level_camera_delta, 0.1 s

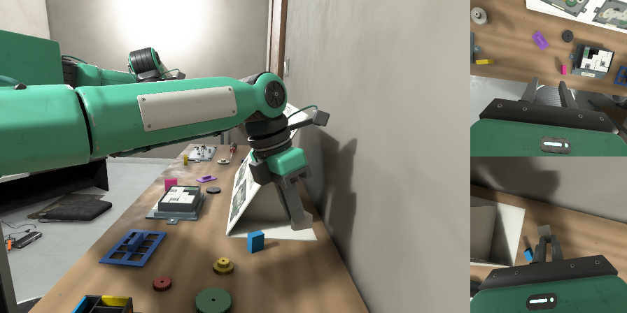R 107 221 464, 35 94 2, 34 -11 -93, 11. L -212 151 887, 27 96 -6, -6 -4 -100, 43. Base. Camera 1124, 1 25 97, 100 -2 0

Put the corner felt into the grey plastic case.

R463488516487470500497 L500500500 B500500500
